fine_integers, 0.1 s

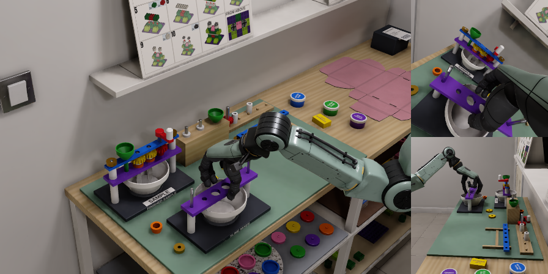R 581 188 113, 2 0 -100, 95 -30 2, 52, tips 19 20 149, 31 92 150, 8 92 150, -13 49 78. Base. Camera 115 1134 1000, 39 -72 -57, -87 -49 3
58106,18758,11271,25217,18489,267,5232,1901,2041,14860,3077,9172,14971,784,9194,14973,-1347,4884,7831,0,0,0

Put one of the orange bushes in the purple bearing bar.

58163,18810,12562,25210,18492,267,5238,1898,2058,14861,3073,9180,14968,780,9203,14969,-1357,4897,7855,-4,0,0
